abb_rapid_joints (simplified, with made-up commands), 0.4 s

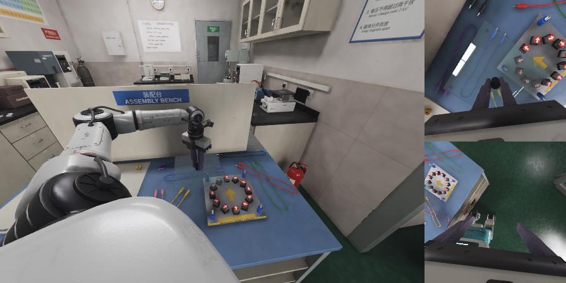R joints 150 32 -101 85 -39 115 -120, 336 -163 525, 0 0 -100, 0 -100 0, 128. L joints 43 88 -49 97 -92 85 26, 374 531 112, 0 0 -100, 30 -95 0, 25. Torso joints 403. Base. Head 54 32. Camera 123 73 574, 50 68 -53, 81 -59 0
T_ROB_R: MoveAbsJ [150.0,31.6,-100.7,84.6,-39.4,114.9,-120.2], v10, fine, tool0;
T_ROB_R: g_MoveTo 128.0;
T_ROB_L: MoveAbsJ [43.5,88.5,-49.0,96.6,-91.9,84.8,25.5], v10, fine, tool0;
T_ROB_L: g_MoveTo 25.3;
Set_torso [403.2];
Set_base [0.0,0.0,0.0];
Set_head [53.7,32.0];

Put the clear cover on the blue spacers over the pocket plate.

T_ROB_R: MoveAbsJ [149.9,31.8,-100.7,84.9,-39.5,114.7,-120.2], v10, fine, tool0;
T_ROB_L: MoveAbsJ [50.3,78.1,-51.1,101.6,-97.5,91.0,37.9], v300, fine, tool0;
T_ROB_L: g_MoveTo 0.1;
Set_torso [404.5];
